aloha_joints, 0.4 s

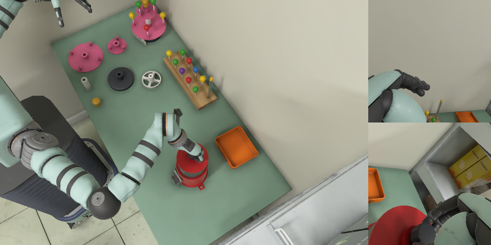R joints 55 100 -43 102 102 -112 127, 447 -546 238, 0 0 -100, 31 -95 0, 24, tips 13 21 104, 18 58 105, 3 58 104. L joints 94 44 -23 113 -134 97 -105, 405 -26 523, -6 -85 -53, -100 8 -2, 81, tips 13 10 103, 18 -89 104, 3 -89 105. Torso joints 267. Camera 201 -787 1335, 25 30 -92, 75 -66 0
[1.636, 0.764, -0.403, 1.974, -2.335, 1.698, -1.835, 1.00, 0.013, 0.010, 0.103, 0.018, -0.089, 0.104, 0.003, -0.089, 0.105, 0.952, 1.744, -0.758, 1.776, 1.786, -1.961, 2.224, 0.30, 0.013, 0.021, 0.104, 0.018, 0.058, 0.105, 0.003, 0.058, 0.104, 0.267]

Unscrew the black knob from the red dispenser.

[1.635, 0.763, -0.404, 1.969, -2.335, 1.696, -1.838, 1.00, 0.013, 0.010, 0.103, 0.018, -0.089, 0.104, 0.003, -0.089, 0.105, 0.750, 2.019, -0.789, 1.773, 1.872, -0.962, 0.840, 0.12, 0.013, 0.036, 0.100, 0.017, 0.048, 0.103, 0.004, 0.055, 0.103, 0.266]
